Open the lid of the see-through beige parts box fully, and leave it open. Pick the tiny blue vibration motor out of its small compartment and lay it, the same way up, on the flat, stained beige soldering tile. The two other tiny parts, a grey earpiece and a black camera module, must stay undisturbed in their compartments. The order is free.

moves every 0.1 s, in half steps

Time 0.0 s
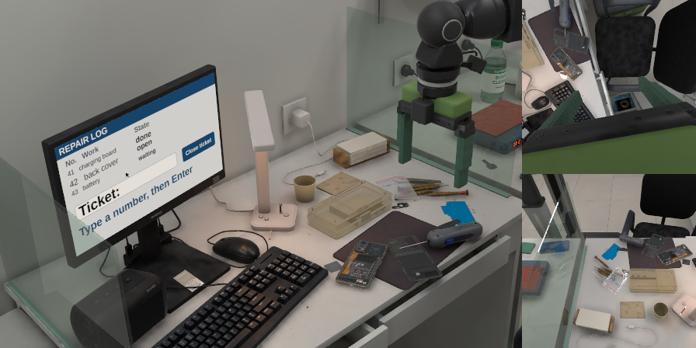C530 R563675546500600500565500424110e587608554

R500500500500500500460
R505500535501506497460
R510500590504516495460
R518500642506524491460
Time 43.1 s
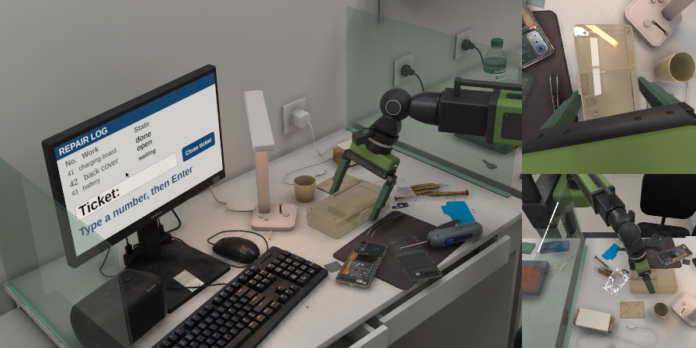C530 R539752644463592491427477564107e587690641

hold
R500500500497500499500
R501498497492500498500
R501496497482498498500
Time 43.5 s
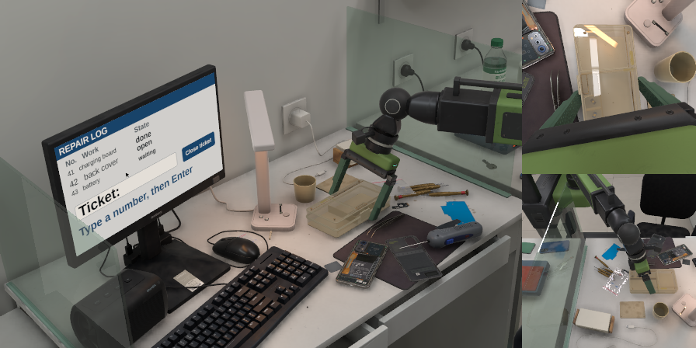C530 R539752643463592489427479565107e587690641

R501492494473498496500
R503490493467498493500
R504488492466498492509
R504486492466498489500
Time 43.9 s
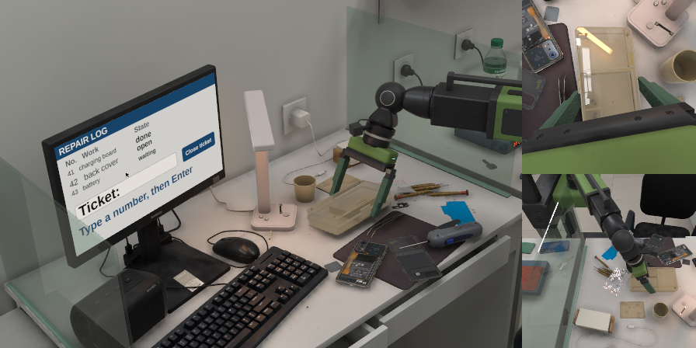C530 R539750642466590473426492566107e585690649

R506488494471498488500
R504488495476500490500
R502492496486500493500
R502496499492500496500
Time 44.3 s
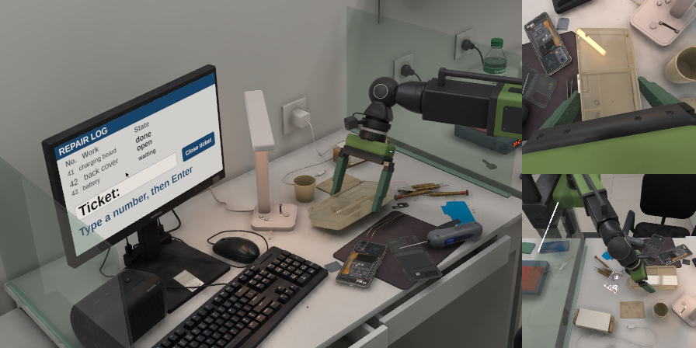C530 R540749642471588462425504566107e582690656

R502498499
hold
hold
hold
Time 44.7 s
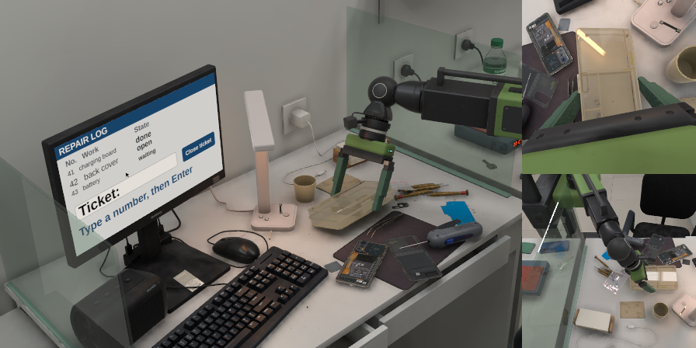C530 R540749642472588461425505566107e582690656

hold
hold
R500494500
R500486500e500486500
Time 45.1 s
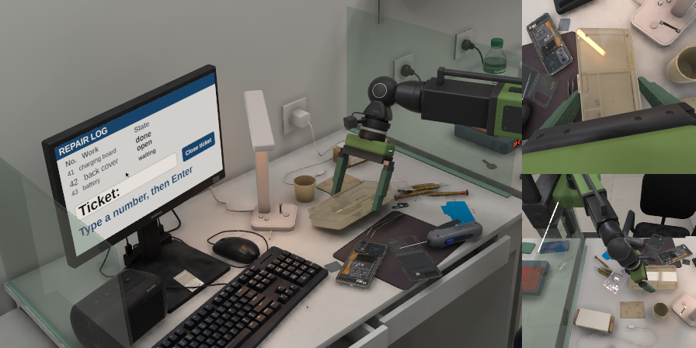C530 R540748642472588461425505566107e582690656

R500480500e500480500
R500482500e500484500
hold
hold
